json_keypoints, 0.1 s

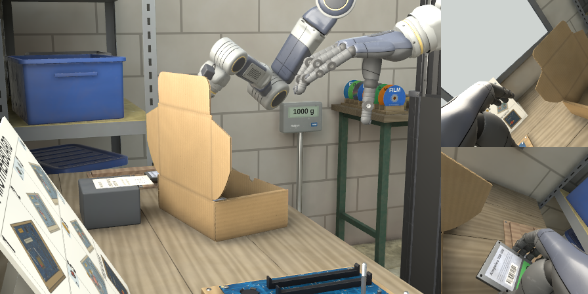R 541 -223 935, 6 6 -100, 76 -65 1, 65, tips 15 6 124, 21 86 125, 4 86 125, -13 86 122, -27 83 109. L 518 291 1083, 37 -21 -91, -78 45 -42, 96, tips 15 12 123, 21 -106 124, 4 -106 125, -13 -107 122, -28 -104 102. Base. Camera 1116 977 1186, -49 -85 -19, -87 50 -1
{"right": {"points": [534.2, -229.9, 1054.8, 509.1, -195.1, 935.0, 573.8, -250.0, 935.5], "thumb": [15.3, 6.4, 124.5], "index": [21.2, 86.0, 125.1], "middle": [4.1, 86.4, 125.4], "ring": [-12.6, 86.4, 121.8], "little": [-27.2, 82.8, 109.1]}, "left": {"points": [473.4, 316.1, 1191.5, 472.3, 317.7, 1058.2, 563.3, 265.1, 1107.3], "thumb": [15.1, 12.0, 123.1], "index": [21.1, -105.7, 124.2], "middle": [4.0, -106.2, 125.3], "ring": [-12.5, -106.9, 121.5], "little": [-28.1, -104.4, 102.2]}, "base": [0.0, 0.0, 0.000]}

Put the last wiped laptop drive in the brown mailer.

{"right": {"points": [540.0, -191.9, 1054.3, 515.9, -165.3, 934.5, 575.9, -201.9, 934.9], "thumb": [15.5, 27.6, 122.6], "index": [21.0, 73.5, 124.3], "middle": [4.4, 80.7, 124.4], "ring": [-12.6, 83.6, 121.8], "little": [-27.3, 82.7, 109.1]}, "left": {"points": [473.3, 316.0, 1191.7, 472.2, 317.6, 1058.4, 563.2, 264.9, 1107.6]}, "base": [-0.1, 0.0, 0.000]}
